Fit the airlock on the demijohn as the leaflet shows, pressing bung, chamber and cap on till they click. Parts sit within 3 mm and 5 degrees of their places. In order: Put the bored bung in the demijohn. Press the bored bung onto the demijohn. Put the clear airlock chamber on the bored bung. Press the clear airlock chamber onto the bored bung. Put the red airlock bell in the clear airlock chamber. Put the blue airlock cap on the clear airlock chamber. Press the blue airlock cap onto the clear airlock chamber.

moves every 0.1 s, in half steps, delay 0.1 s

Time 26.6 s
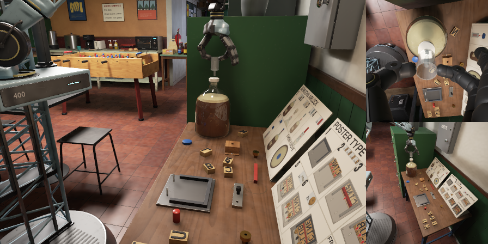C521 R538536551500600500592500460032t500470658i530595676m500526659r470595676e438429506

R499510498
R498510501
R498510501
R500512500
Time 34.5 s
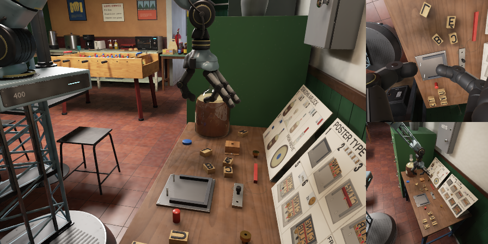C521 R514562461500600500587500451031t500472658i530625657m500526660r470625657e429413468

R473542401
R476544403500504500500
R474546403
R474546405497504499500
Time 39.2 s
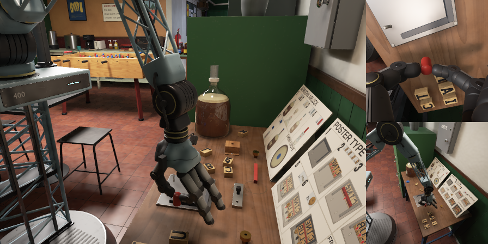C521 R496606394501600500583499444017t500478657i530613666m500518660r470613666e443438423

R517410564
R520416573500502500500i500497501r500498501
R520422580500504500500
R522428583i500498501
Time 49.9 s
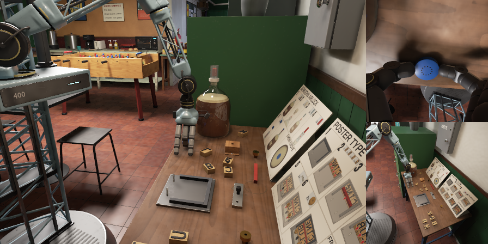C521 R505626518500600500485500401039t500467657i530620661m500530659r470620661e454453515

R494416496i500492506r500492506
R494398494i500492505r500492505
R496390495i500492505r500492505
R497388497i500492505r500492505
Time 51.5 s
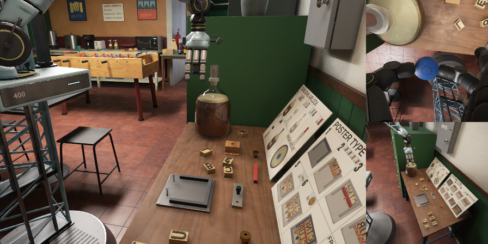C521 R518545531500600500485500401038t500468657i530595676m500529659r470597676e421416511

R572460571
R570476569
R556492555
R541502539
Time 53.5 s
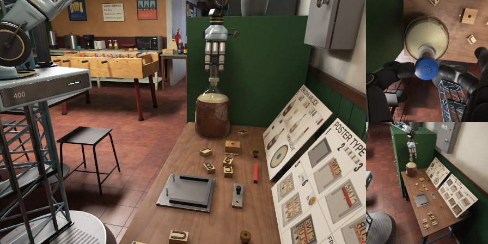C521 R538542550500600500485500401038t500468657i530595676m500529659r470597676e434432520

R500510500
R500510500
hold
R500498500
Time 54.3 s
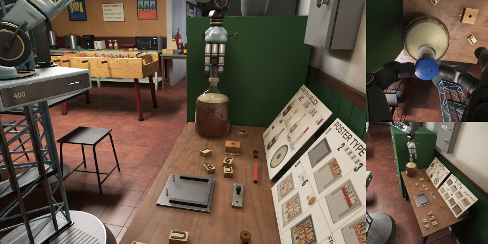C521 R538543550500600500485500401038t500468657i530595676m500529659r470597676e434432520

hold
Rt500503499m500495498
R500498500t500501500m500499500
Rt500499500m500501500
hold
Rt500499500
R499498498t500499500m500501500
R499488498t500498500
R500478500m500501500
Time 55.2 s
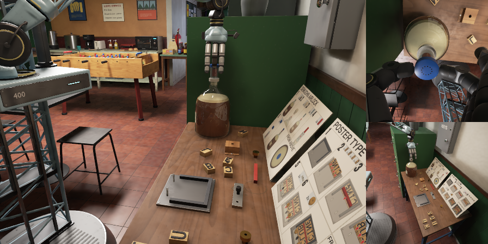C521 R538542550500600500485500401042t500466658i530595676m500531660r470597676e434432520

R498474501
R496478501i500505497r500505497
R497486499i500516491m500501500r500515491
Ri500520488r500520487
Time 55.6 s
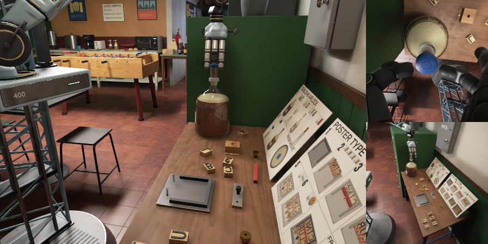C521 R537538550500600500485500401044t500465657i530597675m500532660r470599674e432430519

R500500500i500519488
Ri500515489r500514490
Ri500509493r500509493
Ri500506495r500506495
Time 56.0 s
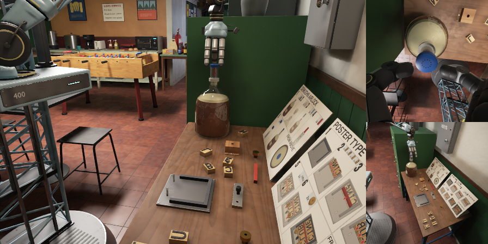C521 R537537550500600500485500401045t500465657i530618662m500533660r470618662e433430519

Rt500502500i500504497m500497500r500503497
R499502498t500505500m500493500
Rt500508500m500490500
R500504500t500511500m500489500
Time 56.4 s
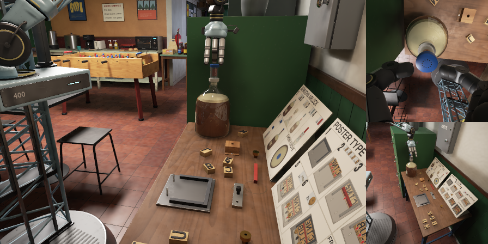C521 R537538550500600500485500401041t500466657i530625657m500530660r470624657e433430519

Rt500511500m500495500
R500504500m500495500
Rt500498500m500497499r500500501
R499504498t500502497i500497503m500487494r500495504
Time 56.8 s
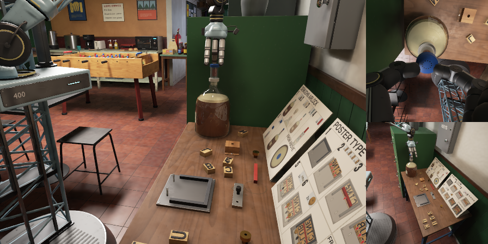C521 R537538550500600500485500401021t500477658i530625657m500521660r470624657e433430519

Rt500499500i500499500m500498500r500500501
Rt500504501m500501502
Rt500505499i500499501m500496500r500503497
Rt500501500i500502499m500502501r500503497
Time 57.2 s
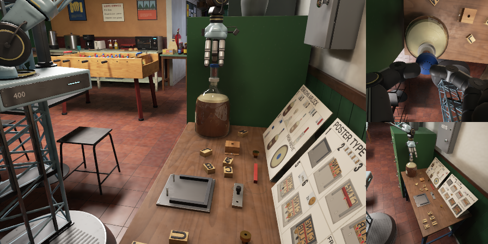C521 R537539550500600500485500401015t500477657i530623658m500516659r470621660e433431519

Rt500501500m500502501r500503497
R500504500
R500512500
R497520499r500505496
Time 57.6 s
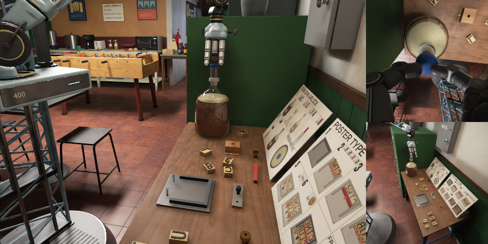C521 R537539550500600500485500401014t500480658i530624658m500517660r470621660e433431520

R497526499i500501499
R499534498t500500501m500501501r500503497
R499540498
R499542498i500500499r500498502
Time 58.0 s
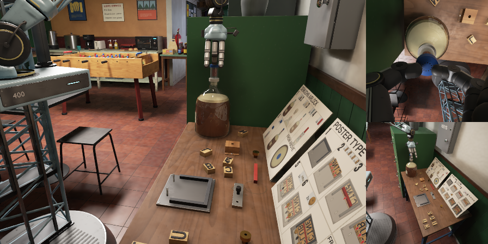C521 R537540550501600501485501401015t500480656i530623658m500518657r470625657e433431520

Ri500499500r500497503
Rr500496503
Ri500502498r500498501
hold
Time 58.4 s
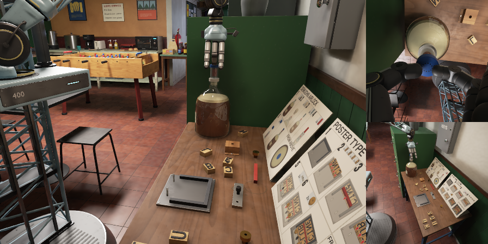C521 R537541551501600501485501401016t500480655i530618663m500519656r470622659e433431520

R499528498t500498504i500503497m500502506
R499508498t500488514m500512514r500502499
R499482496t500477519i500507494m500520517r500503498
R499460496t500470519m500526517
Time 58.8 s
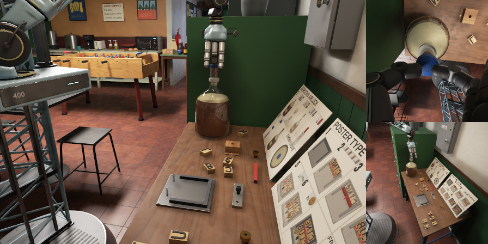C521 R537539550501600500485501401017t500478660i530616665m500519662r470624658e433430519

R495448491t500470513m500526512
R494438487t500483505m500516506
R486436477t500494501i500503497m500507502
R480444467t500501499m500502501
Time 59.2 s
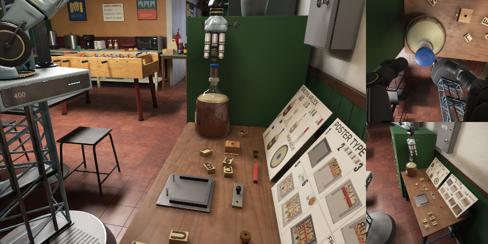C521 R537530549500600500485500401074t500449677i530622659m500546677r470623658e430427517

R478452459i500503497
R473460452
R473472452i500504496
R478482459
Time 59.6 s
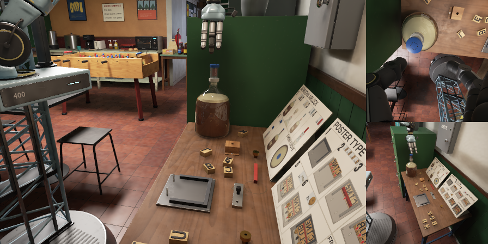C521 R532520541501600500485500401076t500449676i530622660m500548678r470623658e424419512

R485490473
Ri500504496
hold
hold
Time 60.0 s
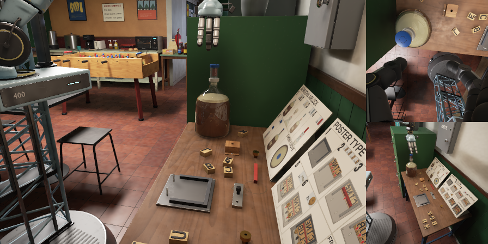C521 R529517535500600500485500401076t500450676i530622660m500548678r470623658e421415509

hold
R499500498
hold
hold
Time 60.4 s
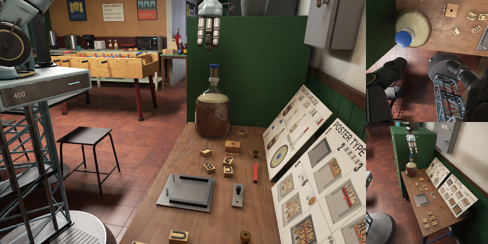C521 R529517535500600500485500401075t500450676i530622660m500548678r470623658e421415509

hold
hold
hold
hold
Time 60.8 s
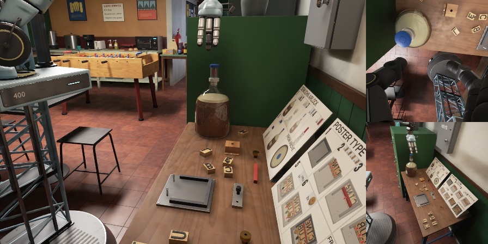C521 R529517535500600500485500401075t500450676i530622660m500548678r470623658e421415509

done
